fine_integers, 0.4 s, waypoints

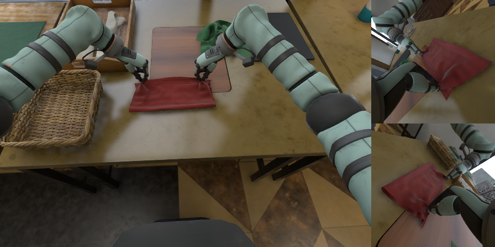R 626 -92 26, 0 0 -100, -1 100 0, 0, tips 13 42 104, 13 52 105, 5 37 54. L 630 115 26, 0 0 -100, 0 100 0, 0, tips 12 -38 105, 14 -49 106, 5 -38 53. Base. Head -3 46. Camera 208 -4 482, 48 -4 -88, -5 -100 1
62558,-9194,2631,-101,31383,-29,0,1314,4154,10384,1288,5209,10502,533,3736,5354,63047,11538,2611,-32,31398,3,0,1245,-3837,10464,1362,-4930,10557,517,-3797,5296,0,0,0,-518,8007

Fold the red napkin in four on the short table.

62349,-9540,2447,33,31390,105,1849,1238,1601,10405,1236,6149,10567,533,3636,5954,62770,11857,2536,-30,31398,2,1905,1279,-1617,10437,1284,-6101,10528,519,-3630,6110,-9,-1,-1,-512,8009
